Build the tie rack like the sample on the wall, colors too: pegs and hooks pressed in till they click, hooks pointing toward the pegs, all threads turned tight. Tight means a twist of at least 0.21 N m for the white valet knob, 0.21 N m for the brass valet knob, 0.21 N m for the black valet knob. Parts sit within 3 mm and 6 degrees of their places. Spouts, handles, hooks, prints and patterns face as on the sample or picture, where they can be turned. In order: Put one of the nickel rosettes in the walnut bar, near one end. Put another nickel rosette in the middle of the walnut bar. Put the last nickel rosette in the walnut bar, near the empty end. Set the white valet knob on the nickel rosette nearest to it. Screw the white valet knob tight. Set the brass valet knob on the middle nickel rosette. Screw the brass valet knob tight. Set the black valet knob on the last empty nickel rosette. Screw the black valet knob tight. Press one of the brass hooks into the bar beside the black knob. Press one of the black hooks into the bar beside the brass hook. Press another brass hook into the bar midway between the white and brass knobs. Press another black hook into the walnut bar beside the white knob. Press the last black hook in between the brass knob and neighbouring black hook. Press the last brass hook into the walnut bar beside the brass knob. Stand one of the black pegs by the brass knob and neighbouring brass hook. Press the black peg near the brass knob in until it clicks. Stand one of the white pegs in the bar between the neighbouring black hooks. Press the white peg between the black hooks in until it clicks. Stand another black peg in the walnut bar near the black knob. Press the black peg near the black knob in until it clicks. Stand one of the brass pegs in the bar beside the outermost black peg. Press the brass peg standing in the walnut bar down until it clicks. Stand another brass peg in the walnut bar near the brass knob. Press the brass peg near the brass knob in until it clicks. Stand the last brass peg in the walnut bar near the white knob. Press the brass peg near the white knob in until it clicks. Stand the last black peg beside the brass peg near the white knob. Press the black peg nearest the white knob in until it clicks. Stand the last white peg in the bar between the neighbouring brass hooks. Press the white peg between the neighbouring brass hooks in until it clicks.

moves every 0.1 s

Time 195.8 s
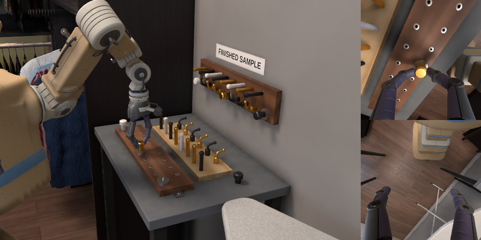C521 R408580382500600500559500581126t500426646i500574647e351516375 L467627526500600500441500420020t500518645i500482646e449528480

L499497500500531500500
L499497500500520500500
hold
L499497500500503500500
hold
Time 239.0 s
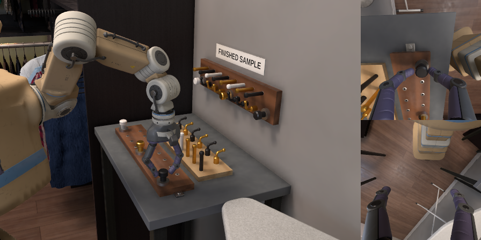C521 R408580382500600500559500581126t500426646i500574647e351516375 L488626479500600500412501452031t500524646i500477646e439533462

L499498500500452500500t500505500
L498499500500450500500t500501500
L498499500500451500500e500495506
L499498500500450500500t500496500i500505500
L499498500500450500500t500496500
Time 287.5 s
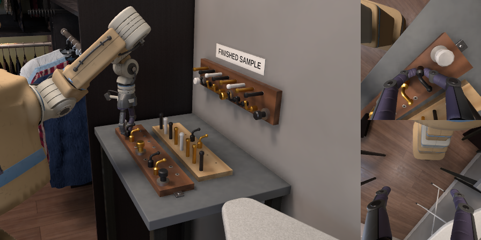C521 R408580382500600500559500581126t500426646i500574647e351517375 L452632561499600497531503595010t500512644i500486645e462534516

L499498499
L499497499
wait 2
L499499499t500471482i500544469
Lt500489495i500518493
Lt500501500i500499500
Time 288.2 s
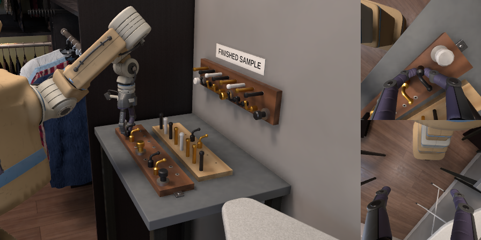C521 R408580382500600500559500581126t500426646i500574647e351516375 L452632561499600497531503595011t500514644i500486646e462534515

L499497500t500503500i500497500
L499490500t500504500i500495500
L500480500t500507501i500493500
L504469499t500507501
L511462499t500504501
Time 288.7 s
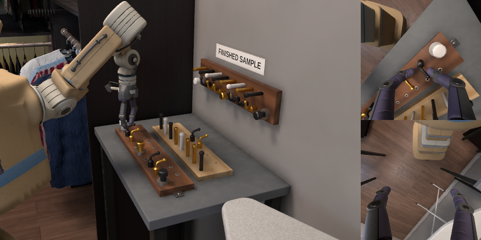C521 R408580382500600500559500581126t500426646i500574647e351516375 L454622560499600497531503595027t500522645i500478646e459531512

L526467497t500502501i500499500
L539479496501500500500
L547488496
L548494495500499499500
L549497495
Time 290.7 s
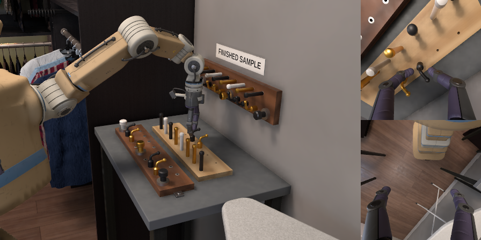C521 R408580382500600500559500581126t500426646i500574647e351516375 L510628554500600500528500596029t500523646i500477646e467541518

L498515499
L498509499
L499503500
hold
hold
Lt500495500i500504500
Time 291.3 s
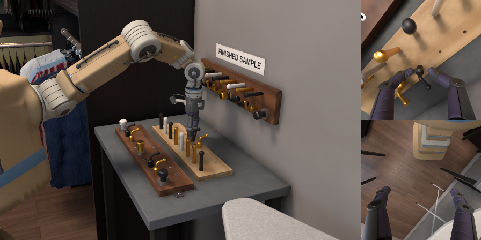C521 R408580382500600500559500581126t500426646i500574647e350516375 L510632554500600500528500596029t500523646i500477646e469543517

hold
Lt500495500i500504500
Lt500495500i500504500
Lt500495500i500504500
Lt500495500i500504500
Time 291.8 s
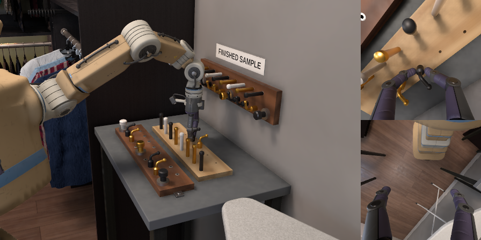C521 R408580382500600500559500581126t500426646i500574647e350516375 L510632554500600500528500596016t500515646i500483647e469543517

Lt500497500i500500501
Lt500484493i500523490
Lt500470481i500543471
Lt500462470i500554452
Lt500463472i500553454
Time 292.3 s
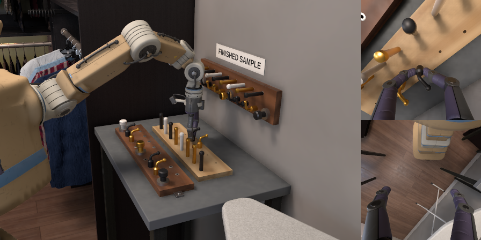C521 R408580382500600500559500581126t500426646i500574647e351516375 L510632554500600500528500596010t500510644i500484646e469543517

L498495499t500463473i500554453
L498491499t500464474
L498485500
L498479500
L495468496
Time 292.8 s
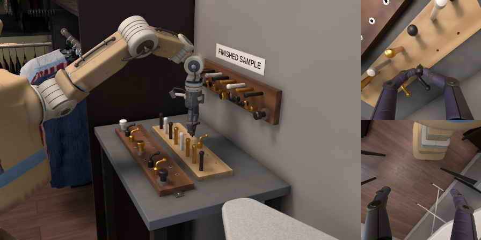C521 R408580382500600500559500581126t500426646i500574647e350516375 L510625554500600500528500596010t500510644i500484646e467540518

L491461491
L482466482
L473477472499500500500
L468488467
L465495464499500501500
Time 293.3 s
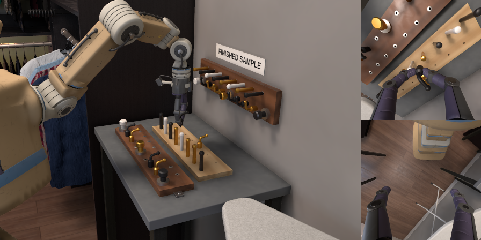C521 R408580382500600500559500581126t500426646i500574647e351516375 L498612541501600499528500596010t500510644i500484646e458529504

L465499465
L465499465499499501500e482493463
L464499463e479494463
L464500464499500501500e478496464
L466506466
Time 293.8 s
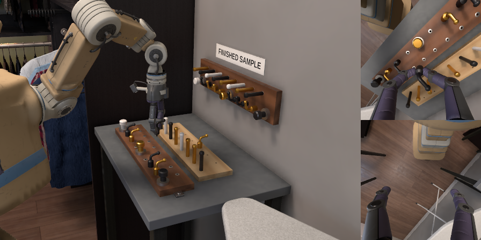C521 R408580382500600500559500581126t500426646i500574647e351516375 L479613522501600498527502596010t500510644i500484646e447525482

L470511470499500501500
L480515481
L490516491499500501500
L496510498
hold
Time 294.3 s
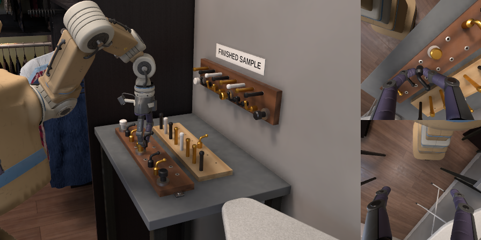C521 R408580382500600500559500581126t500426646i500574647e351516375 L472620515500600497527503596010t500510644i500484646e444528473

hold
hold
L500508500498502500500t500465475i500554452
L501517501497503500500
L500519501498503500500
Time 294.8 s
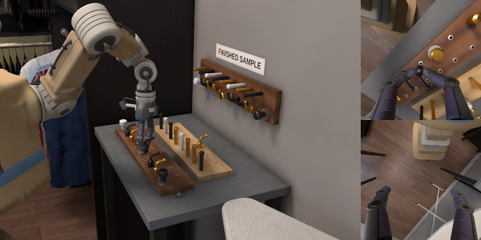C521 R408580382500600500559500581126t500426646i500574647e351516375 L473625515499600494530506595010t500510644i500484646e448530475

L499515501
L498509500
L498504500
L499502500
L499501500
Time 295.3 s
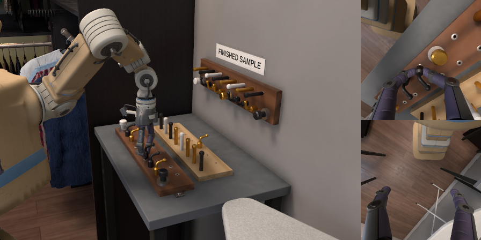C521 R408580382500600500559500581126t500426646i500574647e351516375 L473630515499600494531506595010t500510644i500484646e452533476

hold
hold
hold
L498503500
L498506500
L499507500
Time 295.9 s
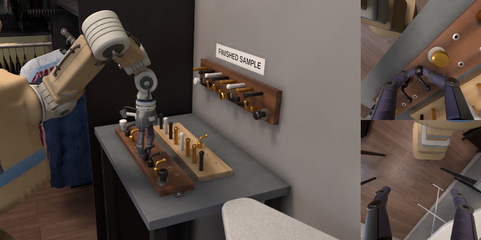C521 R408580382500600500559500581126t500426646i500574647e351516375 L472631515499600494531506595010t500510644i500484646e453534476

L499508500
L499509500t500464473i500553455
L499510499
hold
hold
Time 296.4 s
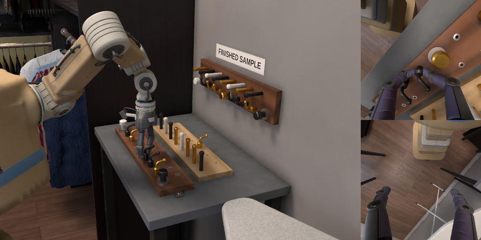C521 R407580381500600500559500581126t500426646i500574647e351516375 L472632516500600494531505595009t500510643i500484645e454534476

L499504499
L499500499
L499498500
L499497500
hold
L499497500
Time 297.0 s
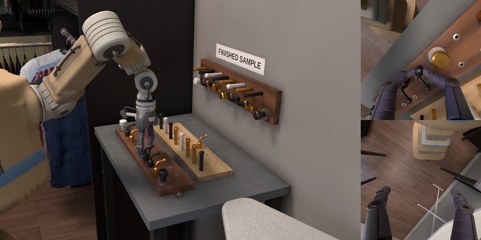C521 R408580382500600500559500581126t500426646i500574647e351516375 L472632515499600494531506595010t500510644i500484645e453534476

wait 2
L499498500t500480489i500533483
L499499499t500500499i500501500
Lt500502500i500498500
L499497500t500503500i500496500
L499490500t500506501i500495500e492493500
L500480500t500509501i500495500
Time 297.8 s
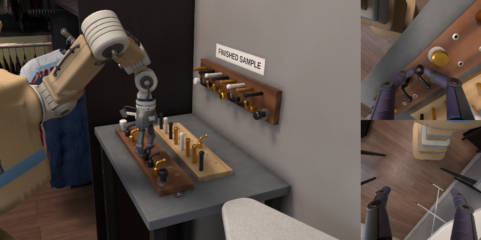C521 R408580382500600500559500581126t500426646i500574647e351516375 L473630515499600494531506595018t500515644i500480646e452532476

L504467503i500498500
L511460508501502500500t500505501
L524468516501503500500
L536480523502504500500
L543489526501504500500
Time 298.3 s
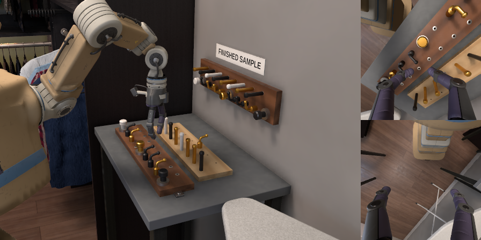C521 R408580382500600500559500581126t500426646i500574647e351516375 L483614521499600496535504594029t500523646i500478646e449527482

L544495527501504499500
L544499527502505499500
L543501526502505498500
L541505525501504498500
L538510523501503498500
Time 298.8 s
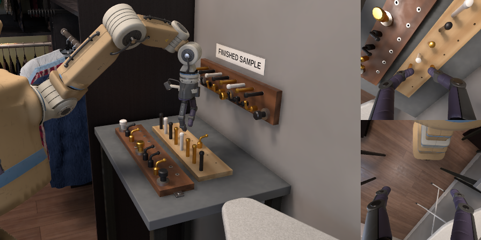C521 R408580382500600500559500581126t500426646i500574647e350516375 L507615535499600499542502591029t500523646i500478646e461532504

L528514517501502498500
L514514509501502498500
L504508503
L500502500
hold
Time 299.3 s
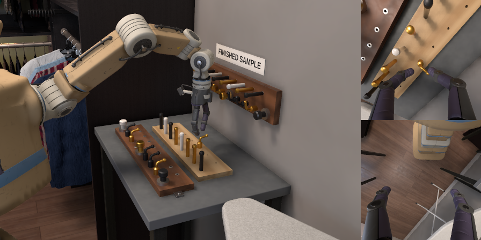C521 R408580382500600500559500581126t500426646i500574647e350516375 L516620540500600500545500589029t500523646i500478646e466538511

hold
L499507500
L499516500500499500500
L499520500
L499519500
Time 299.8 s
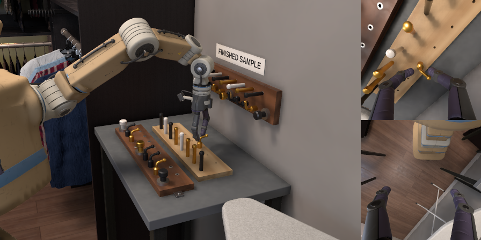C521 R408580382500600500559500581126t500426646i500574647e350516375 L516627540500600500544500590029t500523646i500478646e469542510

L498516499
L498510499
L499503500
L499500500
hold
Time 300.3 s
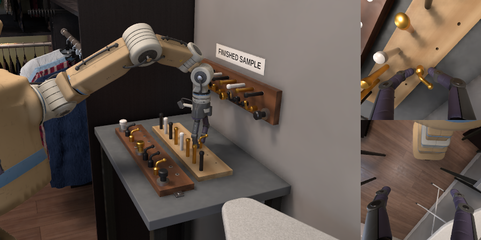C521 R408580382500600500559500581126t500426646i500574647e350516375 L516632540500600500544500590029t500523646i500478646e471544509

Lt500496500i500504500
hold
Lt500496500
Lt500496500i500504500
Lt500496500i500504500
Lt500496500
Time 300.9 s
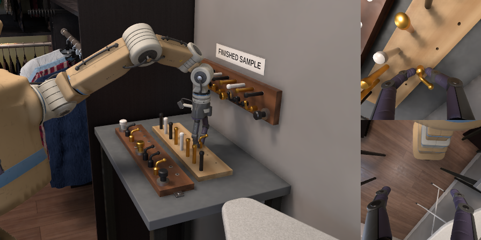C521 R408580382500600500559500581126t500426646i500574647e350516375 L516632540500600500544500590017t500517646i500483646e471544509

Lt500496500i500504500
Lt500501500i500500501
Lt500485493i500523489
Lt500470482i500543471
L498498500t500461472i500552454
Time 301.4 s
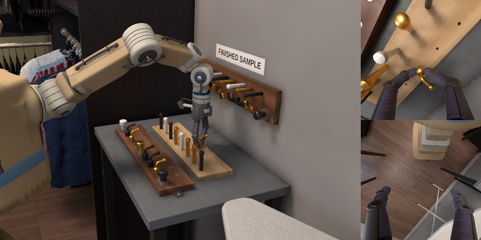C521 R408580382500600500559500581126t500426646i500574647e350516375 L516632540500600500544500590011t500513645i500486646e471544509

L498494500
L498490500t500463474
L499484500t500464475i500552455
L498478499
L492469499
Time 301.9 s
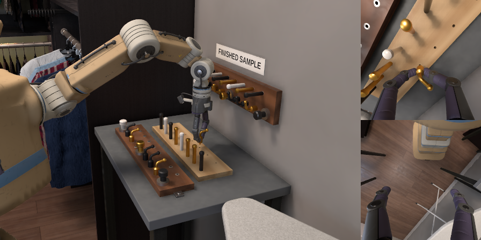C521 R408580382500600500559500581126t500426646i500574647e350516375 L516626540500600500544500590010t500512644i500486645e469541509

L485461499
L473462498500500501500
L461470497499500501500
L455481497
L451489497499500501500
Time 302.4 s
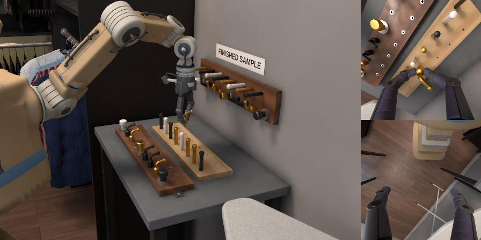C521 R408580382500600500559500581126t500426646i500574647e351516375 L501610540501600499544501590010t500512644i500486645e458529502

L449495497e486490476
L449499497
L449502496499500502500
L450506496
L452513497
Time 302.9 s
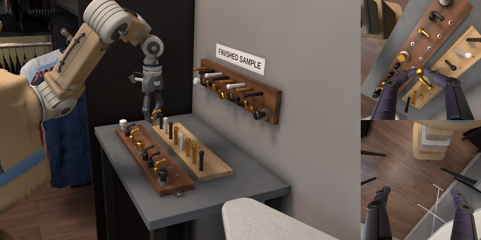C521 R408580382500600500559500581126t500426646i500574647e351516375 L474610538500600497544502590010t500512644i500486645e451526490

L459519498
L472521499
L486518500
L494510500500500501500
hold
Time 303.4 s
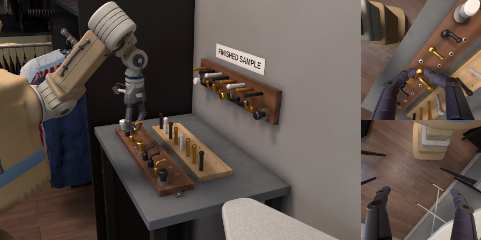C521 R408580382500600500559500581126t500426646i500574647e351516375 L462620538499600497544503590010t500512644i500486645e455530488

hold
hold
L499509500500497500500
L500518500500494500500
L500519500
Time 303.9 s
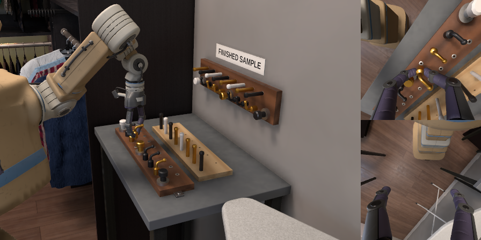C521 R408580382500600500559500581126t500426646i500574647e351516375 L462624538499600497540503592010t500512644i500486645e458532489

L499515500e507506505
L498509500
L498504500
L498502500
L498501500
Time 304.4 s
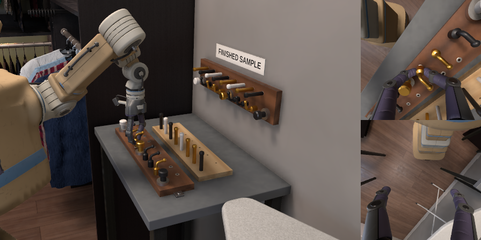C521 R408580382500600500559500581126t500426646i500574647e351516375 L462630538499600497539503592010t500512644i500486645e461534491

L499500500
hold
hold
hold
L498502499
L498506499
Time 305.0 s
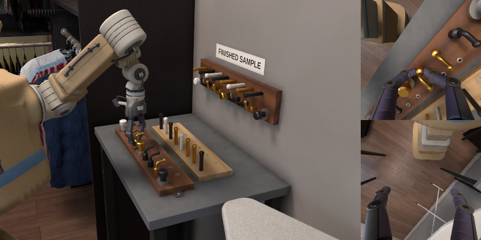C521 R408580382500600500559500581126t500426646i500574647e351516375 L462631538499600497539503592010t500512644i500486645e461534491

L499507500
L499507500t500465476i500552454
L499509500
L499510500t500464475i500552456
hold
